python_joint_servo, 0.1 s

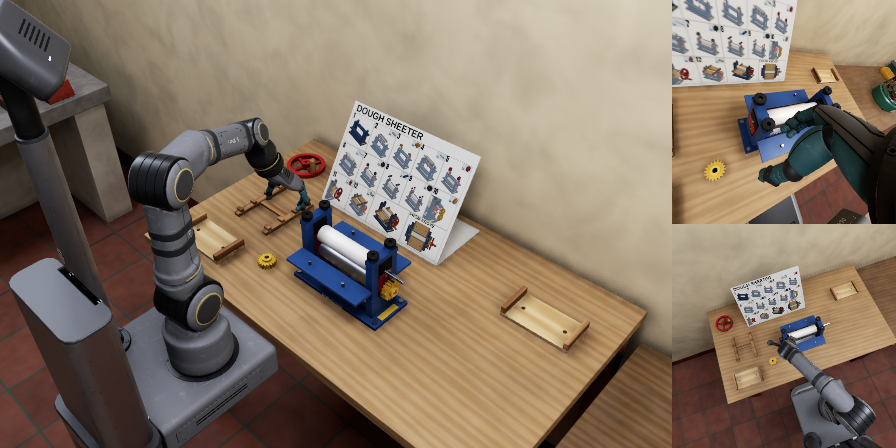R joints -8 -5 16 118 -19 54 92, 410 123 1063, -1 36 -93, 58 -76 -30, 58, tips 12 4 105, 17 75 105, 3 75 105. Torso joints 573. Base. Camera -374 -855 2015, 54 56 -64, 70 -71 -3
arm.servo_j([-0.133, -0.096, 0.282, 2.066, -0.337, 0.941, 1.599])
arm.gripper.move(0.058)
arm.move_thumb(0.012, 0.004, 0.105)
arm.move_index(0.017, 0.075, 0.105)
arm.move_middle(0.003, 0.075, 0.105)
torso.move(0.573)
base.move(0.000, 0.000, 0.000)

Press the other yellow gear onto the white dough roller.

arm.servo_j([-0.275, 0.180, 0.434, 1.977, -0.680, 1.055, 2.035])
